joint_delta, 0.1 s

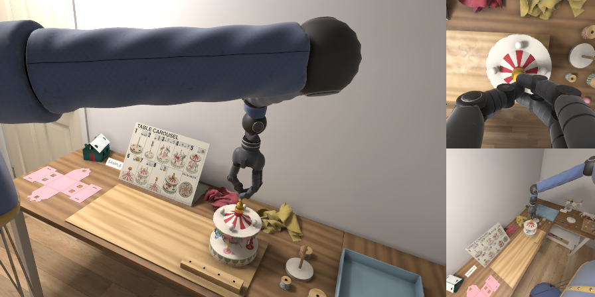R joints 103 44 -123 99 -65 5 -141, 773 -332 1036, 0 0 -100, 25 -97 0, 0, tips 0 -5 173, 15 2 175, -15 2 174. Torso joints 896. Base. Camera 16 -803 1645, 71 54 -45, 64 -76 10

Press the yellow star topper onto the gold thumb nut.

R497501499498501498498500t500516490i500490495m500491495 B500500500
